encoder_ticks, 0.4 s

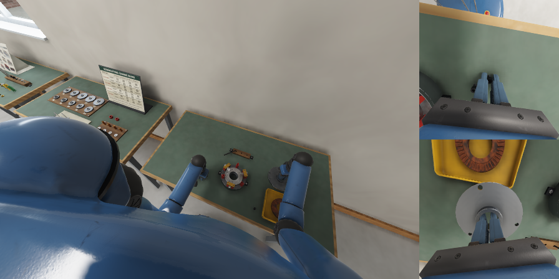R joints 4 16 84 0 -100 -26, 532 -244 961, 0 0 -100, -38 92 0, 10. L joints -2 -11 101 0 -90 0, 365 207 884, 0 0 -100, 3 100 0, 12. Torso joints 844. Base. Camera 97 29 1759, 53 23 -82, 40 -92 0
2089,2228,3001,2047,913,1751,10,2030,1924,3196,2049,1023,2047,12,844,0,0,2048

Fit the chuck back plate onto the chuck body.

1927,2181,3114,2047,851,1753,22,2031,1922,3197,2049,1024,2046,0,844,0,0,2048
